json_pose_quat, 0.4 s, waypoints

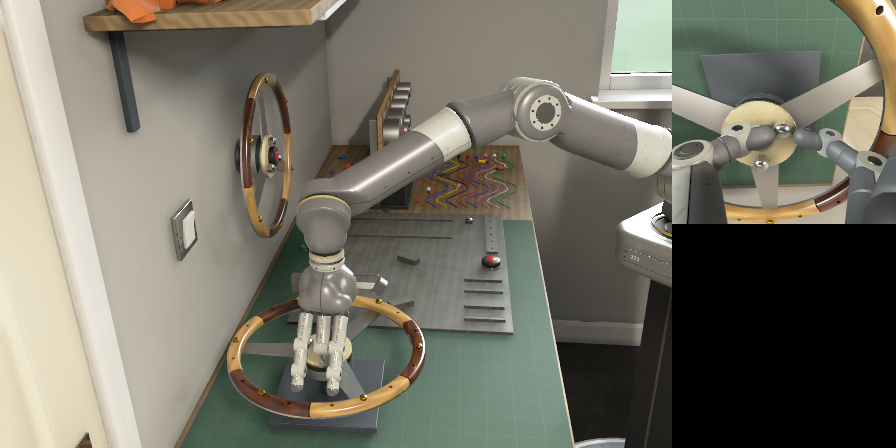R 745 -247 131, 2 2 -100, 74 67 3, 19, tips 0 -22 158, 30 124 157, 0 20 160, -30 124 157. Base. Camera 1310 634 879, -50 -75 -43, -81 58 -6
{"arm": {"position": [0.745, -0.247, 0.131], "rotation": [0.008, 0.408, 0.913, 0.013], "gripper": 0.019, "thumb": [0.000, -0.022, 0.158], "index": [0.030, 0.124, 0.157], "middle": [0.000, 0.020, 0.160], "ring": [-0.030, 0.124, 0.157]}, "base": [0.000, 0.000, 0.000]}

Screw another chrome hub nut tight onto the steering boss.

{"arm": {"position": [0.744, -0.246, 0.131], "rotation": [0.002, 0.010, 1.000, 0.015], "gripper": 0.020, "thumb": [0.000, -0.023, 0.158], "index": [0.030, 0.125, 0.157], "middle": [0.000, 0.021, 0.160], "ring": [-0.030, 0.124, 0.158]}}
